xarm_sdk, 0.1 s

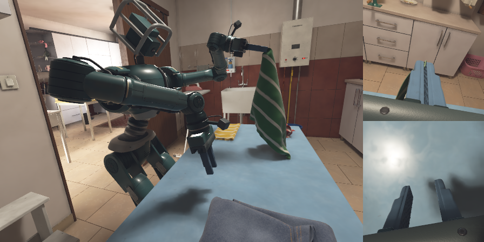R 437 -269 883, 25 1 -97, 0 -100 -1, 33. L 575 91 1242, 97 0 -26, 0 -100 -1, 2. Base. Camera 574 -763 1172, -40 88 -25, 91 40 -8
right.set_servo_cartesian([436.8, -269.3, 883.0, -179.6, -14.6, -0.1])
right.set_gripper_position(254)
left.set_servo_cartesian([575.0, 90.8, 1241.7, -178.7, -74.8, -1.3])
left.set_gripper_position(17)
base.move(0.0, 0.0, 0.0)

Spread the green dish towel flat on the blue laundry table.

right.set_servo_cartesian([436.3, -269.3, 905.5, -179.6, -14.6, -0.1])
left.set_servo_cartesian([574.9, 90.9, 1264.4, -178.7, -74.8, -1.3])
left.set_gripper_position(0)
base.move(-0.1, 0.2, 0.0)
